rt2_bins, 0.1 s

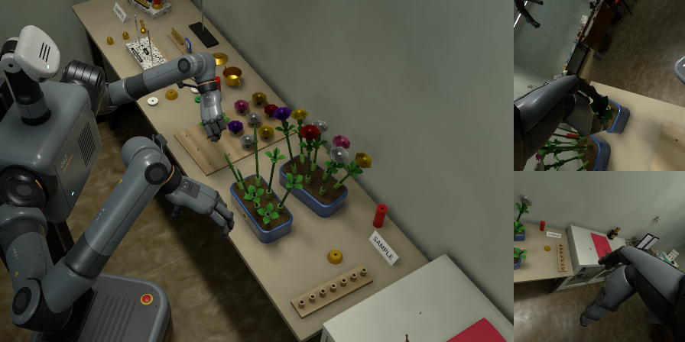R 500 -176 1260, 0 0 -100, 100 0 0, 96, tips 17 -13 122, 29 106 123, 6 107 125, -18 107 121. L 396 354 970, 32 -5 -94, -22 97 -13, 10, tips 16 -28 123, 25 -64 124, 6 -44 63, -13 -42 57. Base. Camera 758 -931 2333, -12 64 -76, 98 19 1

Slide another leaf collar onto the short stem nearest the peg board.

0 128 128 128 128 128 128 0 128 128 128 128 128 128 128 128 128 128 128 128 130 118 137 130 123 116 255 128 128 128 128 128 128 128 127 128 128 128 128 128 128 128
